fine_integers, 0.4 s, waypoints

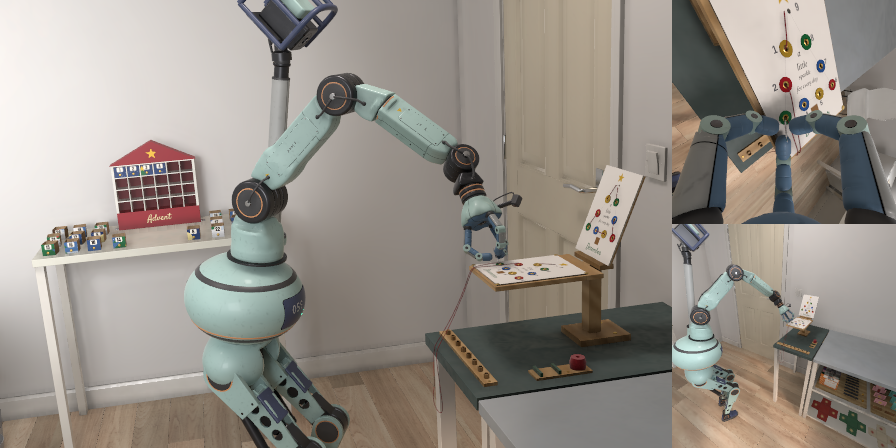R 626 -164 994, 40 -50 -77, -40 -85 34, 14, tips 0 -15 132, 13 7 133, -13 7 133. Base. Camera 901 -1901 1517, -34 91 -24, 94 34 -7
62634,-16357,99355,25542,-4307,6925,1378,0,-1484,13221,1308,740,13286,-1319,669,13270,0,0,0

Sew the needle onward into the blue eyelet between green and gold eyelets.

61043,-14203,102254,25235,-3124,6704,1407,0,-1491,13223,1346,727,13279,-1299,757,13269,0,-14,0
